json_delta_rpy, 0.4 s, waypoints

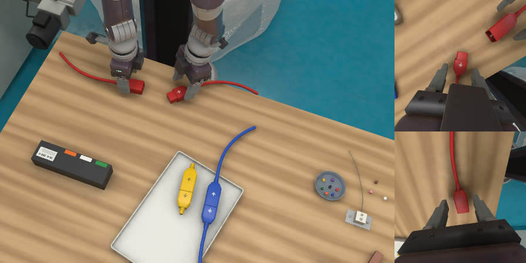R 343 -36 46, 1 1 -100, -100 5 -1, 59. L 334 118 47, 15 -20 -97, -79 -61 0, 58. Camera 1017 211 1163, -44 -3 -90, -17 98 5

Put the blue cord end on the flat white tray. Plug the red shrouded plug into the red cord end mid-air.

{"right": {"position": {"x": -0.8, "y": -0.1, "z": -28.8}, "rotation": {"roll": -0.2, "pitch": -0.3, "yaw": 0.0}}, "left": {"position": {"x": 2.4, "y": -3.0, "z": -24.1}, "rotation": {"roll": 0.0, "pitch": 0.1, "yaw": 0.0}}}
